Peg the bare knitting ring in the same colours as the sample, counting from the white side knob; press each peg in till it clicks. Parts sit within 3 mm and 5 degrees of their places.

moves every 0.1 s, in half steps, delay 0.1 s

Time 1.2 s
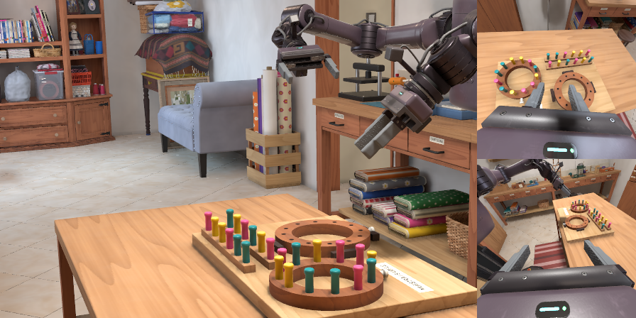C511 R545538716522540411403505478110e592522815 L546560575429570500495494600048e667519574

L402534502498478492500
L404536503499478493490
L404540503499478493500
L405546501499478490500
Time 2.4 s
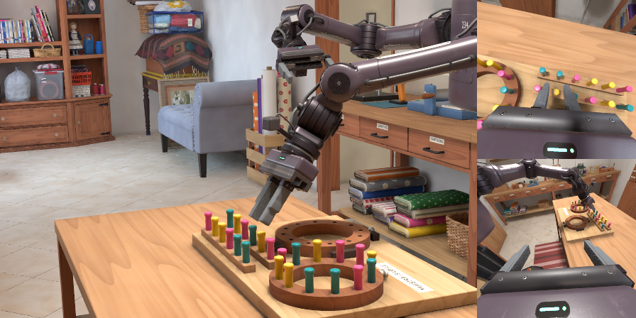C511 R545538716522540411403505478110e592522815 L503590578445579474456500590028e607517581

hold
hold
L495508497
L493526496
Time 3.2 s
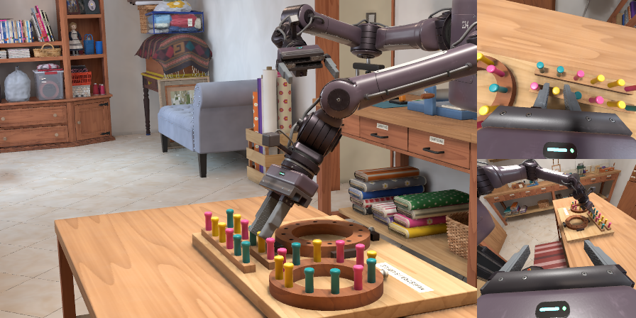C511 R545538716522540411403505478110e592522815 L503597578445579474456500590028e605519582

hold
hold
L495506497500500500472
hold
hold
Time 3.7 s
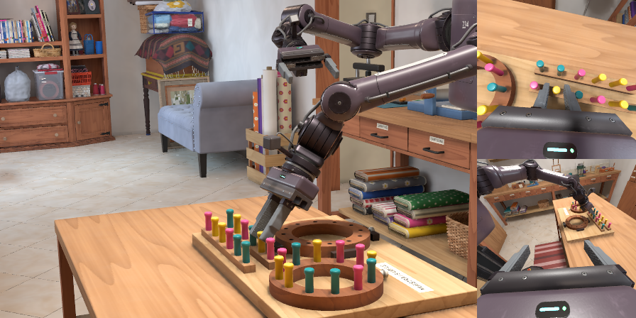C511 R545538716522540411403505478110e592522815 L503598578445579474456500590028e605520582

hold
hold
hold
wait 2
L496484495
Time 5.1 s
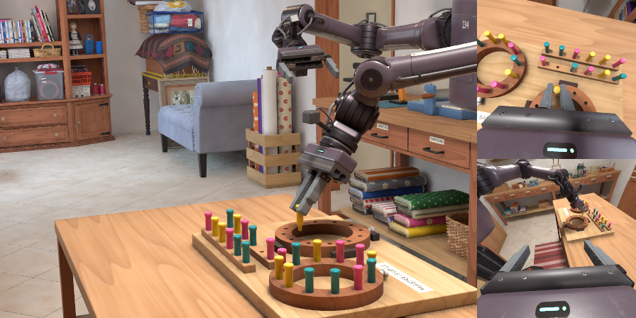C511 R545538716522540411403505478110e592522815 L524588587445579473456500590014e623516574

L591508538
L581510535
L568514530
L545518521501498498500
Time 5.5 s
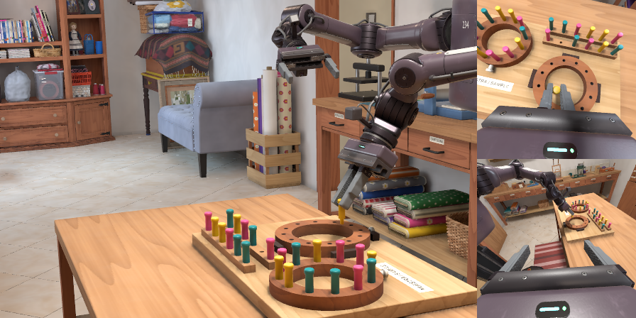C511 R545538716522540411403505478110e592522815 L544589596445579473456500590014e636516571

L526518510
L510514503
hold
hold
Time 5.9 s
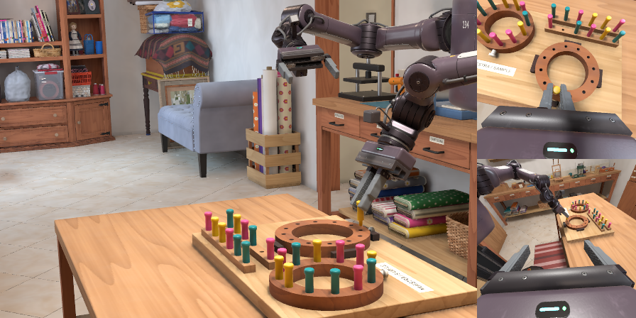C511 R545538716522540411403505478110e592522815 L552591600446580473455500589014e640516571

hold
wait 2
L493506496
L492508493
hold
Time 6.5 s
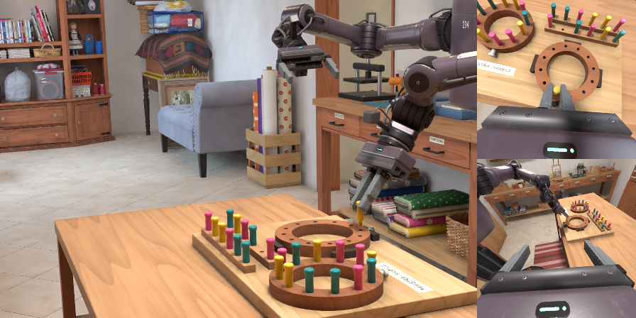C511 R545538716522540411403505478110e592522815 L551591600446580473455500589014e639516571

hold
hold
L498508499
L497512501
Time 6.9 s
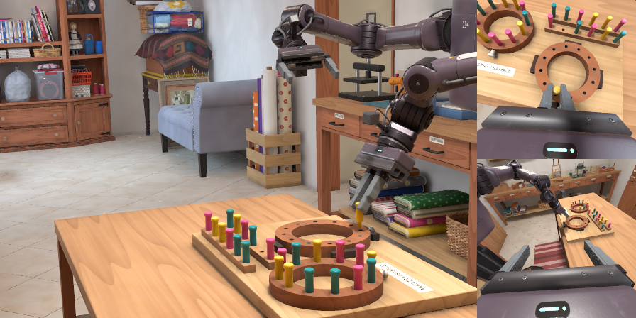C511 R545538716522540411403505478110e592522815 L551592599446580473455500589014e639516571

hold
L497506498
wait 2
L498504499
L500506500
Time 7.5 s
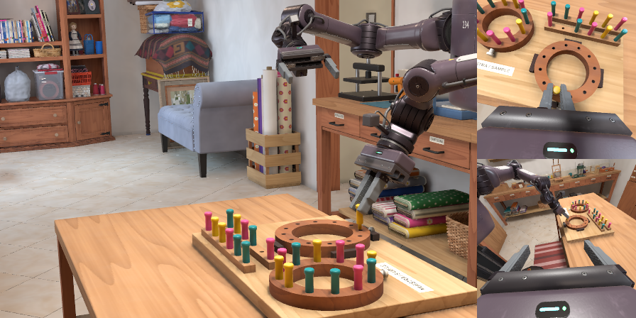C511 R545538716522540411403505478110e592522815 L551593600446580473455500589014e639516571

L499510497
L499514497
L499522497
L500528496
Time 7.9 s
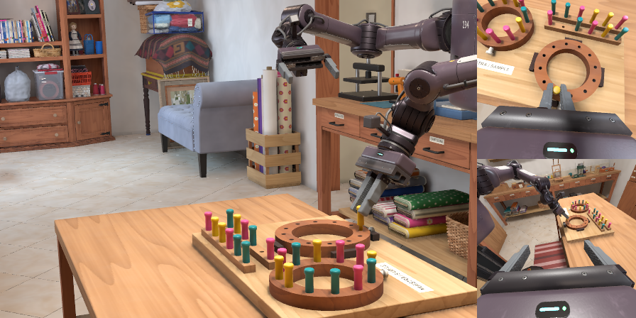C511 R545538716522540411403505478110e592522815 L552594600446580473455500589014e639516571

L503532495
L503534495
L503534495
hold
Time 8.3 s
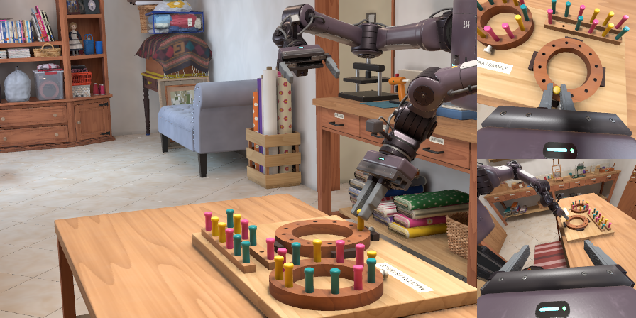C511 R546538716522540411403505478110e591522815 L552596600444578473455499589014e640517571

hold
hold
L500516496
L498508496500500496510
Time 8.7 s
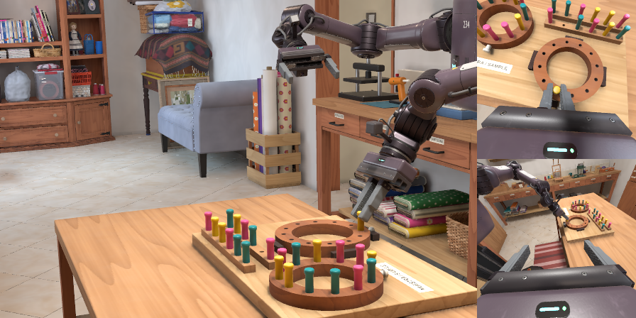C511 R545538716522540411403505478110e591522815 L552596600444578472455499589014e640517571

L498506496500500496508
hold
L497504498
hold
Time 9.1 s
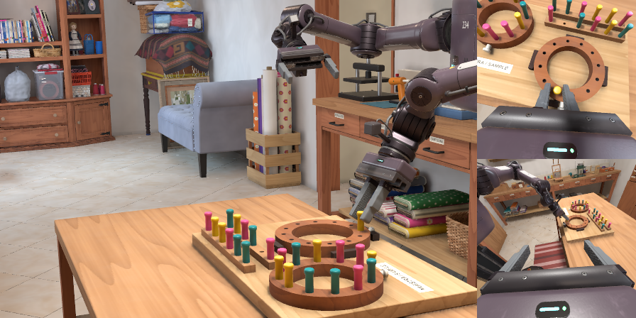C511 R545538716522540411403505478110e591522815 L552597600446579473455500589022e639517571

hold
hold
hold
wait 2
L497484498
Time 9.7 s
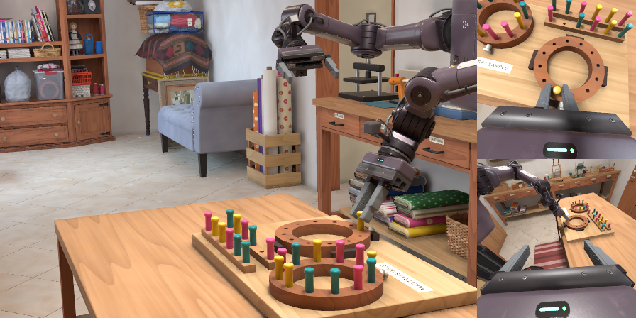C511 R545538716522540411403505478110e592522815 L552596600446580473455500589022e639517571

L492462498500500500506
L470460492500502500500
L440470484
L412484480500504500500
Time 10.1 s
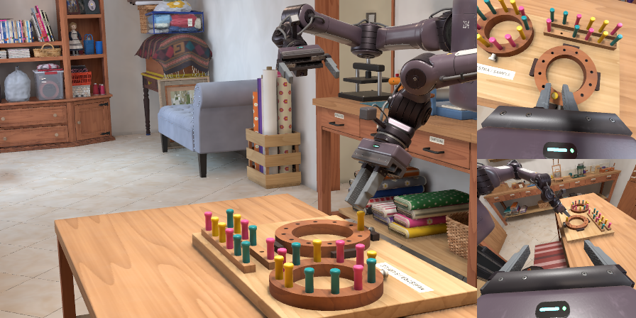C511 R546538716522540411403505478110e592522815 L548588599445579473456500590022e639516571

L396496476500506500500e466492504
L390502475
L389500476500504500500
L394506477500506500500
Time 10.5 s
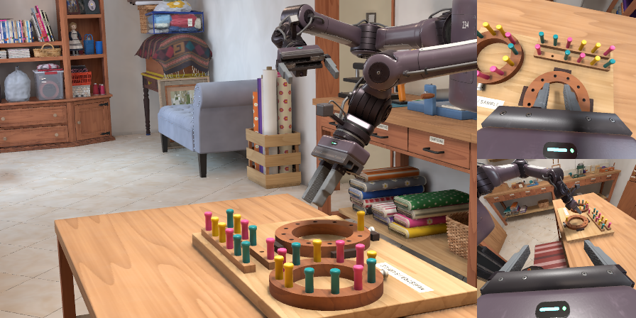C511 R545538716522540411403505478110e591522815 L526587594445579475458500591028e624515573

L395508475502506501500
L407516477500504500500
L421520481500504500500
L445526487
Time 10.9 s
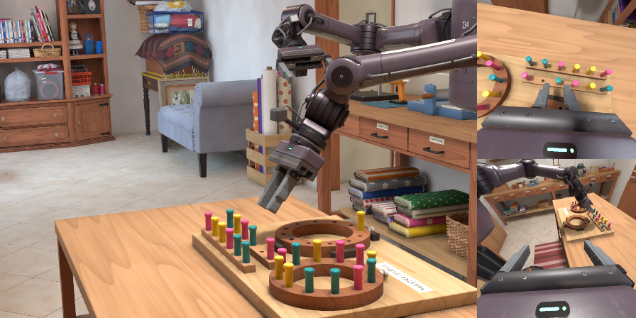C511 R545538716522540411403505478110e592522815 L505588590444579477462500592028e609516579

L468526491e506496497
L487518495e520488486
L495510497e529494482
Le531494478
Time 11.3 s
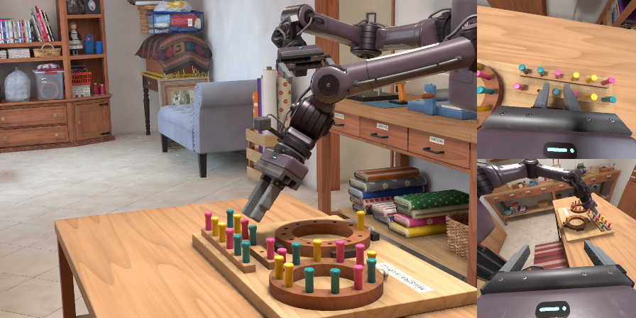C511 R545538716522540411403505478110e592522815 L499591589443579477463500593028e603517583

hold
hold
hold
hold
L496524495
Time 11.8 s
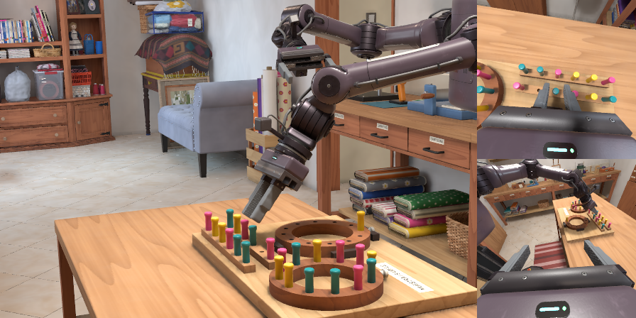C511 R545538716522540411403505478110e592522815 L500591589443579477463500593028e603517583

L494540494
L493540496
L493528496
L495516497
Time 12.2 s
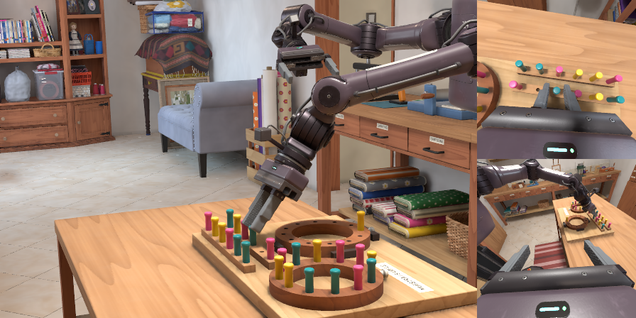C511 R545538716522540411403505478110e592522815 L499597589444579477463500593028e602519584

hold
hold
L497506498500500500472
hold
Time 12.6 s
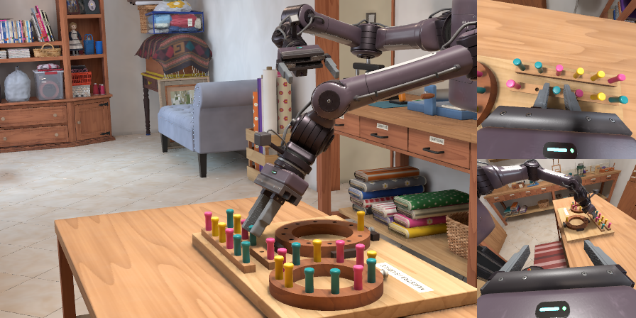C511 R545538716522540411403505478110e592522815 L499598589443579477463500593028e602520584

L496506495
hold
hold
hold
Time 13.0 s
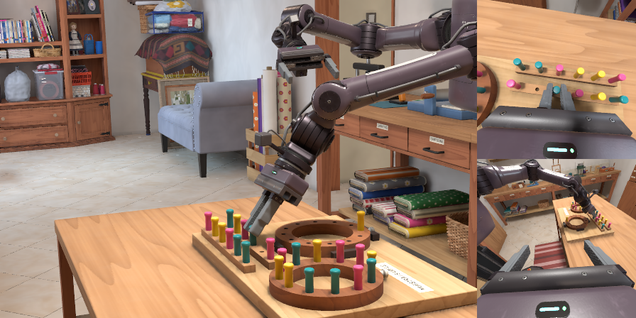C511 R545538716522540411403505478110e592522815 L499598589443579477463500593014e602520584

hold
hold
L495484497
L499464497
L523462499500498500500
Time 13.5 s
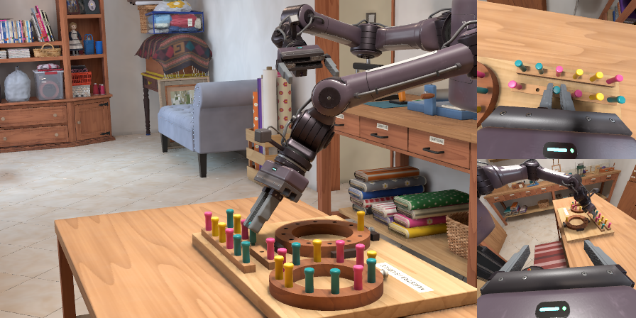C511 R545538716522540411403505478110e592522815 L499595589443579477463500593014e602519584

L552474497500494500500
L574486499501494498500
L588496499501492498500
L594502500501490498500
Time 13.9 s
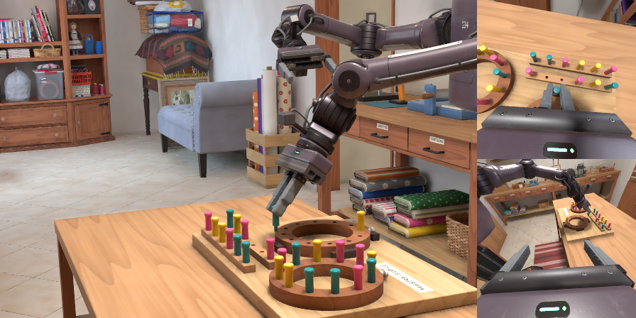C511 R545538716522540411403505478110e592522815 L513589589444579475459500591014e612517578

L596506501501490498500
L596508501500492500500
L594508500500492500500
L583510499501492498500
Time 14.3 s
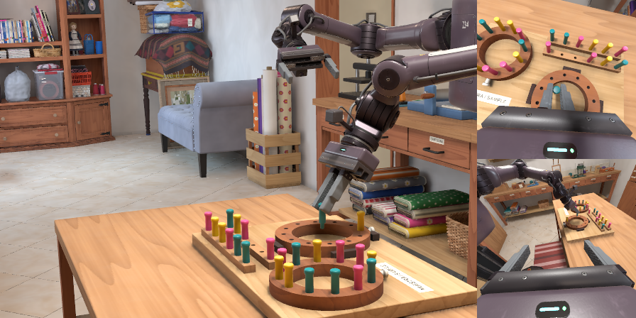C511 R545538716522540411403505478110e592522815 L535589590446579471453500588014e628516572

L569514500501494498500
L548516500501496498500
L527516497501496498500
L511514497
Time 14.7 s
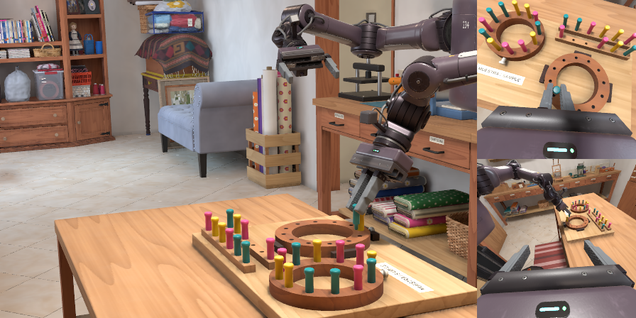C511 R545538716522540411403505478110e592522815 L549590590447579469449500586014e641516571

hold
hold
hold
L495510497
L496516495
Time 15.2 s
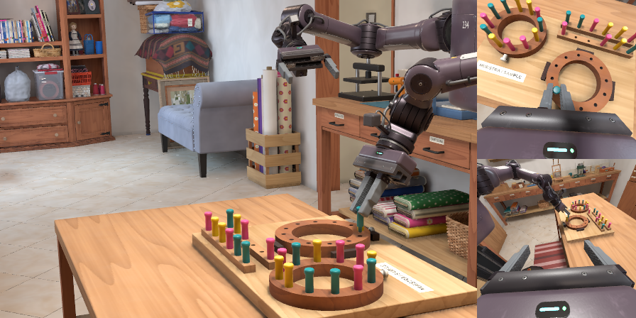C511 R545538716522540411403505478110e592522815 L550591590448579469449500586014e642516571

L496518495
L498518496
L498522499
L499530497
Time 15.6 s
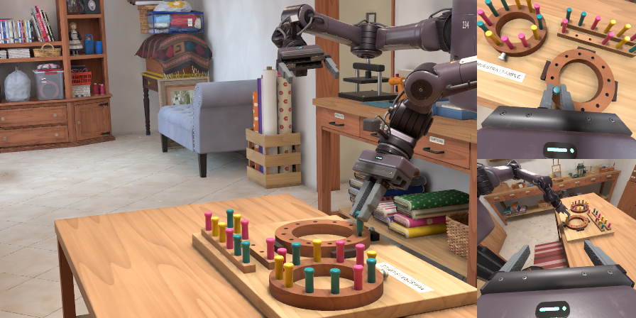C511 R545538716522540411403505478110e592522815 L550594590448579469449500586014e641516571

L502536497
L502536497
L503536495
hold
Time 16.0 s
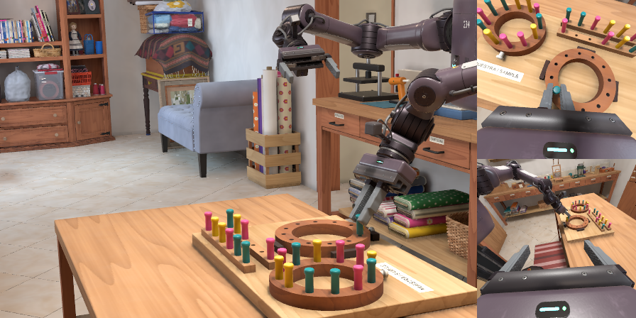C511 R546538716522540411403505478110e591522815 L550595591446578468448499586014e641516571

hold
hold
L500516496
L498508496500500496510
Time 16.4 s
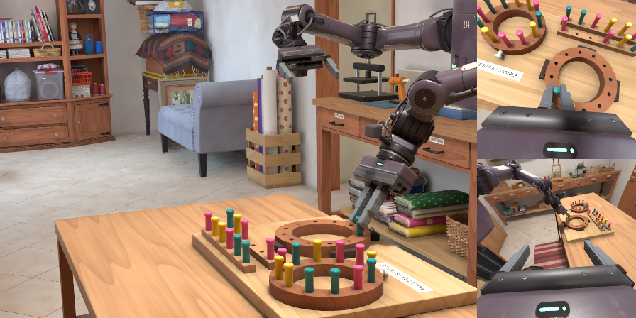C511 R545538716522540411403505478110e591522815 L550596590446578469449499586014e641517571

L498506496500500496508
hold
hold
hold
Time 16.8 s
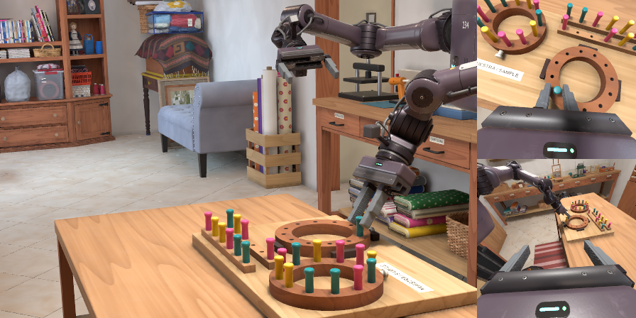C511 R545538716522540411403505478110e591522815 L550597590448579469449500586024e641517571

hold
hold
hold
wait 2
L497482498
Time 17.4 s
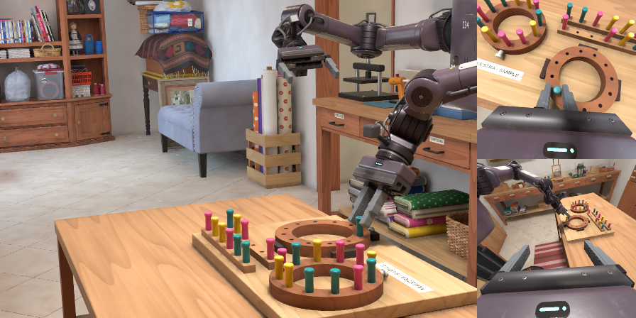C511 R545538716522540411403505478110e592522815 L550596590448579469449500586022e640517571

L493464496500500500507
L472468484
L445482471
L424492459
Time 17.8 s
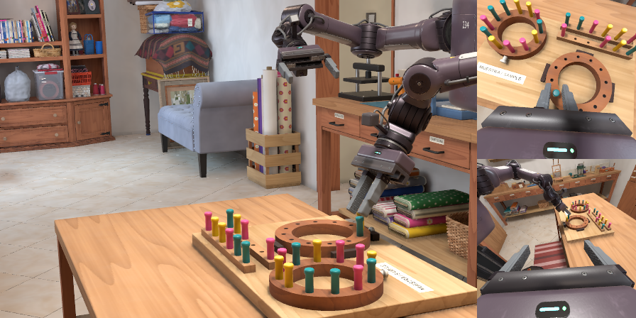C511 R545538716522540411403505478110e592522815 L548590589447579469449500586027e640516571

L416500454500502500500
L412502452
Re525500521 L412504452e475490504
L411504454
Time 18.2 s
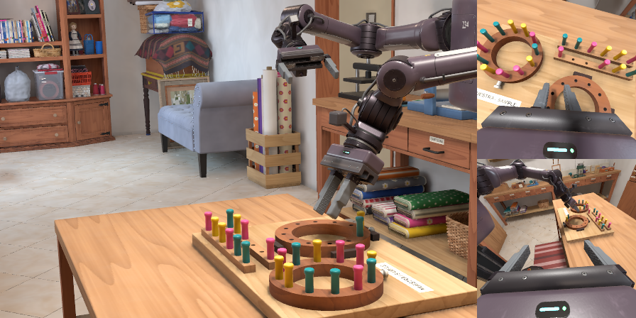C511 R545538716522540411403505478110e592522815 L531589580447579469449500586029e629517572

L413504455
L424512459500502500500
L433514464
L453518473
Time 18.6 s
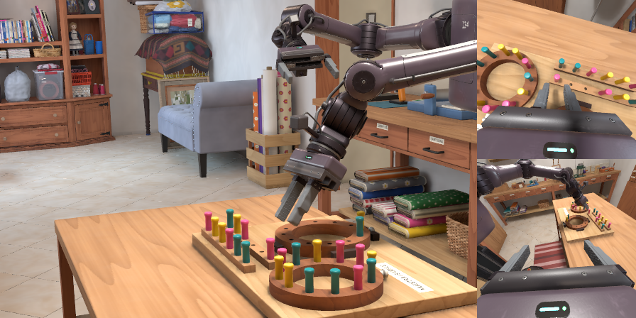C511 R545538716522540411403505478110e592522815 L513589571447579469450500587029e615516576

L470518483
hold
L494508494
hold
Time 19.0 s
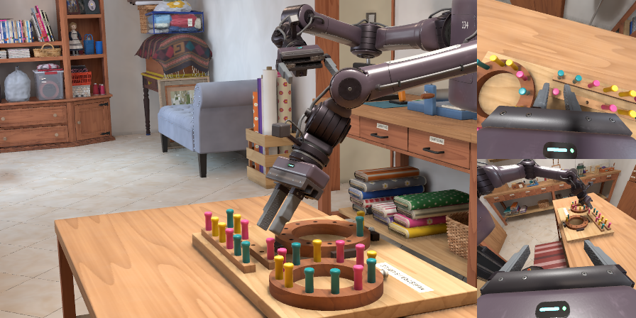C511 R545538716522540411403505478110e592522815 L506591568447579469450500587029e610518579

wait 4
L495506497
hold
hold
L496524495
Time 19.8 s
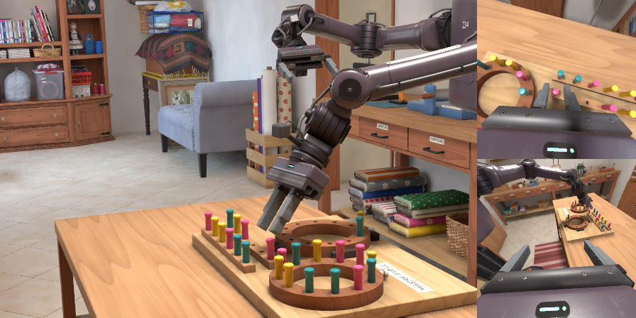C511 R545538716522540411403505478110e592522815 L506591568447579469450500587029e610518579

L496542495
L496540495
L496526495
L495514497
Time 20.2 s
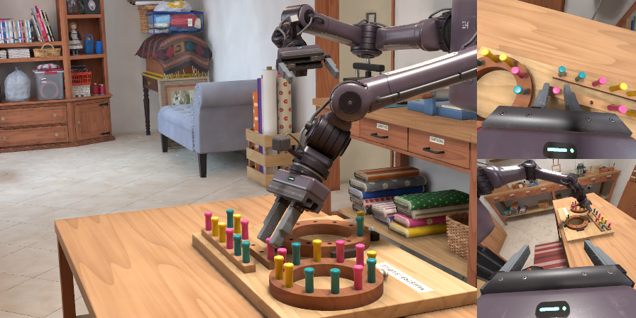C511 R545538716522540411403505478110e592522815 L506598568447579469450500587029e609520580

hold
hold
L496506495500500500471
hold
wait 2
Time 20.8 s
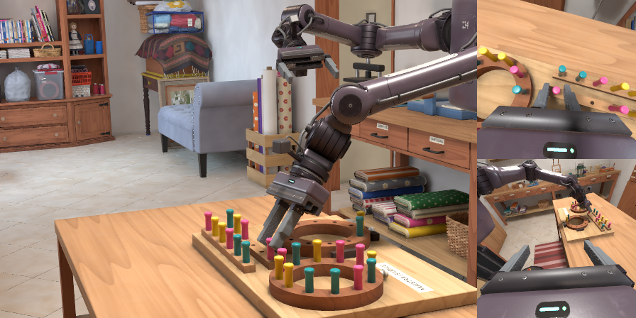C511 R545538716522540411403505478110e592522815 L506598568447579469450500587029e609520580

hold
hold
hold
hold
L495484497
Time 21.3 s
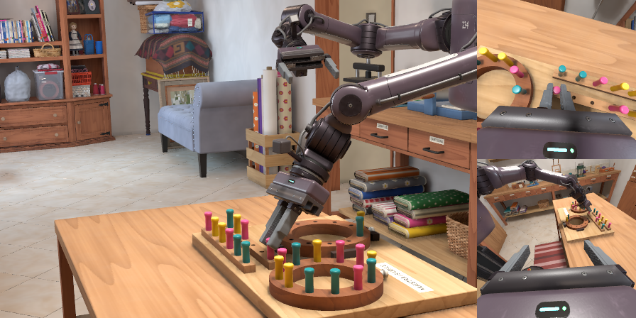C511 R545538716522540411403505478110e592522815 L506598568447579469450500587014e609520580

L501464498
L522464506
L547476518500498500500
L569486528
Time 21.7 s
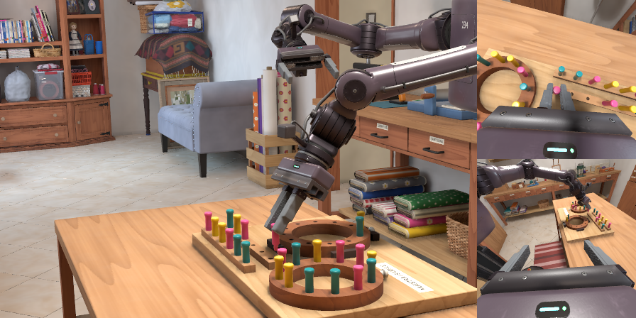C511 R545538716522540411403505478110e592522815 L510591569447579469450500587014e612518578

L584496534501498498500
L590504535501496498500
L589508534
L577510530501498498500
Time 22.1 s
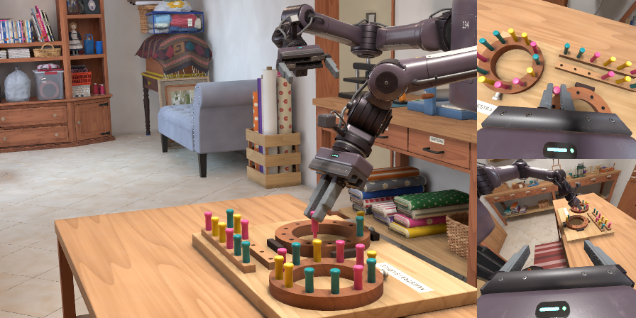C511 R545538716522540411403505478110e592522815 L529589577447578468448500585014e627517573

L564512525501498498500
L543516517
L525518509501498498500
L510514503
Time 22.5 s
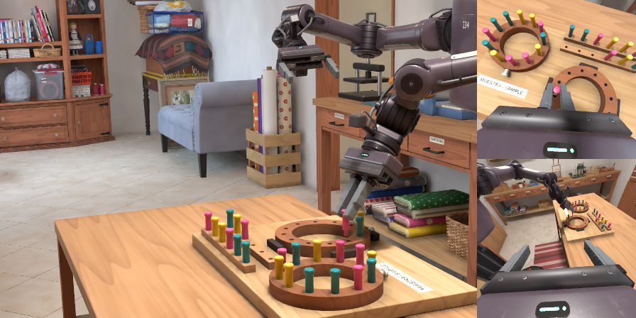C511 R545538716522540411403505478110e592522815 L542591583448579467447500585014e638516571

hold
hold
hold
L495510497
L495516497
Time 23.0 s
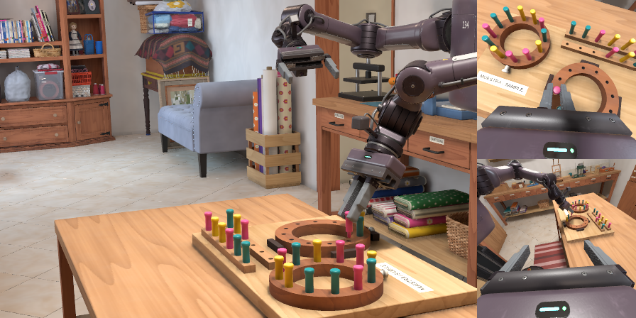C511 R545538716522540411403505478110e592522815 L543592583448579467447500585014e638516571

L497518498
L498518496
L498524495
L501532494
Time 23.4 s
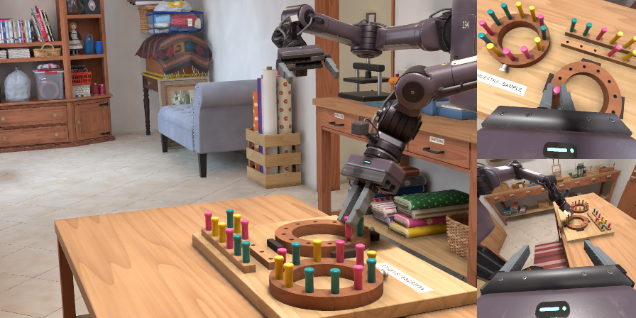C511 R545538716522540411403505478110e592522815 L543594583448579467446500584014e638517571

L501534494
L503538495
L501532494
hold
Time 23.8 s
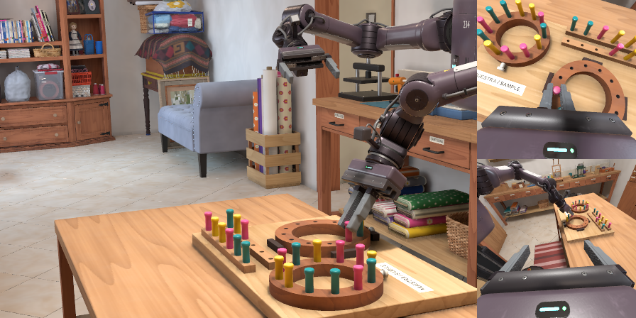C511 R546538716522540411403505478110e591522815 L543596583446577466446499584014e638517571

hold
L500520496
L498510496501500494510
L498508496502500497508
hold
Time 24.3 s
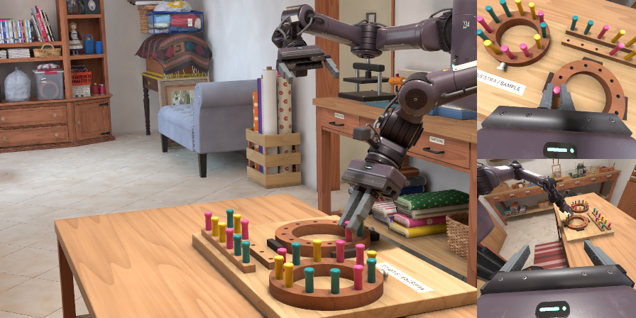C511 R545538716522540411403505478110e591522815 L543596583448578467446500584014e637517571

hold
hold
hold
hold
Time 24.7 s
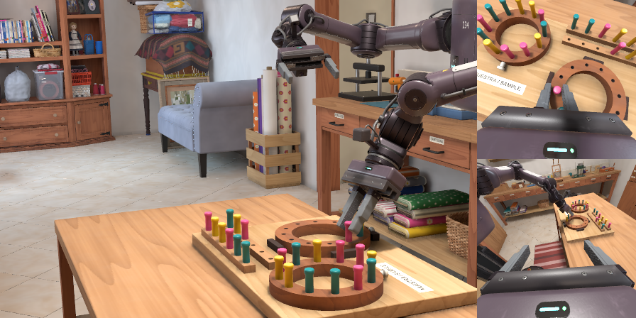C511 R545538716522540411403505478110e592522815 L543597583448579467446500584022e638517571

hold
hold
L497504498
hold
L497502498
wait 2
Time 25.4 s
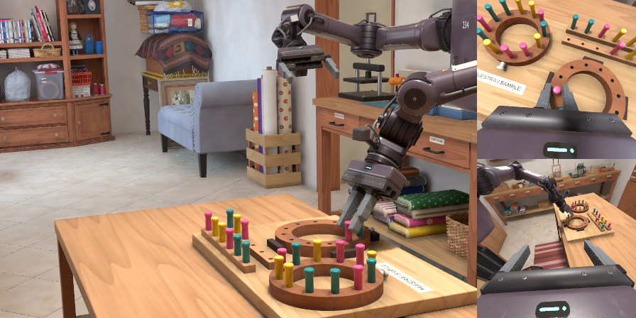C511 R545538716522540411403505478110e592522815 L543596583448579467446499584022e638517571

hold
L497486498
L491464495500500500506
L471462486500502500500
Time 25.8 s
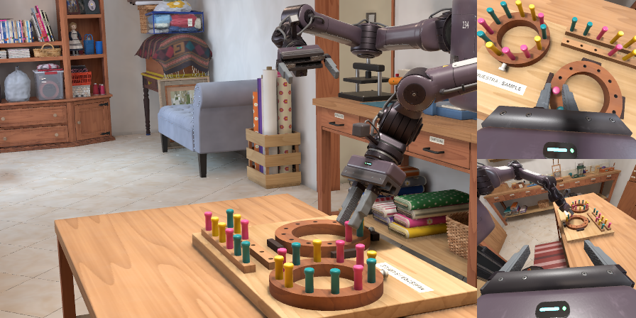C511 R545538716522540411403505478110e592522815 L543593583448579467446499584022e638517571

L445470476
L419484468500502500500
L404494462500504500500e468492505
L399500459e462488511
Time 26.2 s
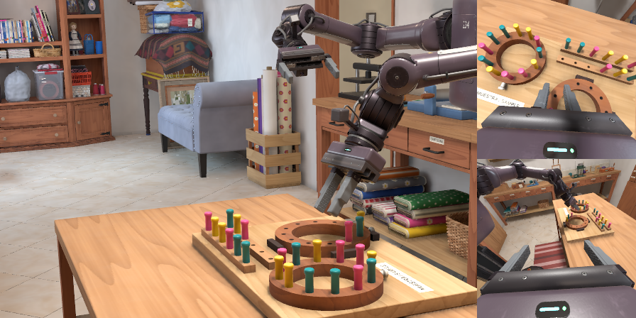C511 R545538716522540411403505478110e592522815 L531587578447579468448500585028e632517572

L399502459500502500500e459494511
L401508460500504500500e459498511
L403510461e457496515
L412516464500502500500
